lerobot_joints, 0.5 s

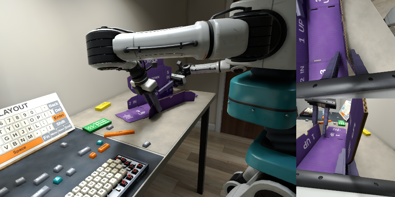R joints 54 27 -56 51 -52 68 -92, 587 -51 49, 5 94 -34, 100 -6 1, 3. L joints 87 46 -102 99 -74 56 -48, 461 109 33, -2 -46 -89, -100 5 0, 35. Torso joints 329. Base. Camera -109 683 367, 69 -64 -33, -69 -72 -4
{"right_j1.pos": 53.9, "right_j2.pos": 26.7, "right_j3.pos": -55.9, "right_j4.pos": 51.1, "right_j5.pos": -52.2, "right_j6.pos": 67.8, "right_j7.pos": -91.6, "right_grip.pos": 2, "left_j1.pos": 87.1, "left_j2.pos": 46.0, "left_j3.pos": -102.3, "left_j4.pos": 99.0, "left_j5.pos": -73.8, "left_j6.pos": 56.0, "left_j7.pos": -47.9, "left_grip.pos": 27, "t1.pos": 328.8, "forward.pos": 0.0, "left.pos": 0.0, "turn_left.pos": 0.0}

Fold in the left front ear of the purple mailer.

{"right_j1.pos": 54.5, "right_j2.pos": 26.9, "right_j3.pos": -57.1, "right_j4.pos": 51.8, "right_j5.pos": -53.8, "right_j6.pos": 67.0, "right_j7.pos": -90.2, "right_grip.pos": 0, "left_j1.pos": 79.2, "left_j2.pos": 48.6, "left_j3.pos": -95.7, "left_j4.pos": 81.2, "left_j5.pos": -55.1, "left_j6.pos": 59.4, "left_j7.pos": -75.8, "left_grip.pos": 27, "t1.pos": 328.5, "forward.pos": 0.0, "left.pos": 0.0, "turn_left.pos": 0.0}
